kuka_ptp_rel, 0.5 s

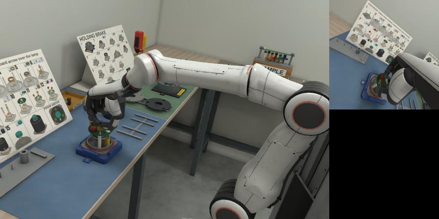R joints 31 -20 119 -14 46 -9, 481 -232 971, 6 -4 -100, 84 -53 7, 1, tips 24 50 155, 26 80 157, 9 63 90, -14 61 81, -31 59 73. Torso joints 315. Base. Camera 355 604 1489, -8 -89 -45, -99 2 14

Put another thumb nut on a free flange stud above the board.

PTP_REL {A1 0.10, A2 0.03, A3 0.62, A4 0.30, A5 -0.78, A6 0.09}
GRIP(0.5)
SET_thumb({thumb_x -0.1, thumb_y -1.1, thumb_z 0.0})
SET_index({index_x -0.2, index_y 1.0, index_z 1.0})
SET_middle({middle_x 0.0, middle_y -0.2, middle_z 2.5})
SET_ring({ring_x 0.2, ring_y -1.5, ring_z 4.1})
SET_little({little_x 0.6, little_y -1.4, little_z 2.5})
